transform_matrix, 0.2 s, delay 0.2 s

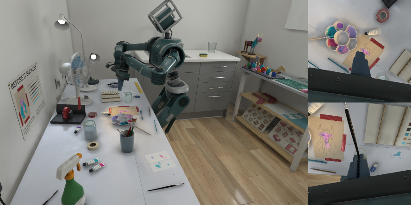R 408 46 178, 0 0 -100, 31 -95 0, 3. L 422 254 201, 24 10 -97, 34 -94 -1, 0. Base. Camera 506 1536 685, -23 -88 -42, -97 23 3
right matrix: 0.951 0.309 -0.002 0.408 0.309 -0.951 0.003 0.046 -0.001 -0.004 -1.000 0.178; gripper: 0.003
left matrix: 0.910 0.341 0.236 0.422 0.327 -0.940 0.096 0.254 0.254 -0.010 -0.967 0.201; gripper: 0.000
base: 0.000 0.000 0.000

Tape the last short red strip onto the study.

right matrix: 0.951 0.308 -0.002 0.408 0.308 -0.951 0.003 0.046 -0.001 -0.003 -1.000 0.178; gripper: 0.000
left matrix: 0.910 0.341 0.236 0.422 0.327 -0.940 0.095 0.254 0.254 -0.009 -0.967 0.201
base: 0.005 -0.017 -0.001
